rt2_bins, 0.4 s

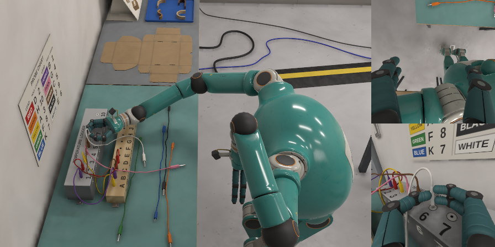R 794 -112 123, 80 60 2, 60 -80 2, 3, tips 0 -11 130, 12 8 131, -12 9 131. L 223 291 350, 0 0 -100, 0 -100 0, 126, tips 0 75 145, 12 -74 147, -12 -74 147. Base. Camera 348 1209 1449, 3 -73 -69, -100 -4 0

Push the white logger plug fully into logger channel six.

0 128 128 118 128 129 128 255 128 128 128 128 128 128 128 128 128 128 128 128 128 128 128 0 128 128 128 128 128 128 128 128 128 128 128 128
